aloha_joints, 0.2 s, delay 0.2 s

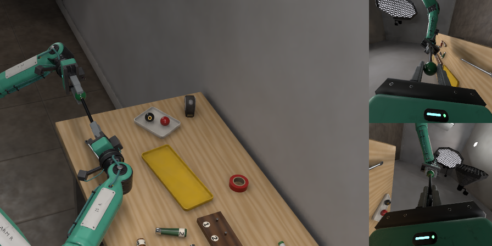R joints 32 47 -46 106 -33 44 153, 531 -89 197, 6 99 9, -49 -5 87, 9. L joints 24 21 -16 105 -76 75 -149, 537 61 210, -5 -99 -9, 5 9 -99, 34. Torso joints 693. Camera 90 -1257 1265, 42 65 -64, 87 -48 8
[0.415, 0.367, -0.277, 1.835, -1.322, 1.315, -2.607, 0.31, 0.557, 0.819, -0.799, 1.852, -0.581, 0.771, 2.665, 0.08, 0.693]

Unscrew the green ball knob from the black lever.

[0.439, 0.434, -0.346, 1.832, -1.259, 1.245, -1.732, 0.00, 0.431, 0.711, -0.598, 1.850, -0.778, 0.864, 1.913, 0.00, 0.693]
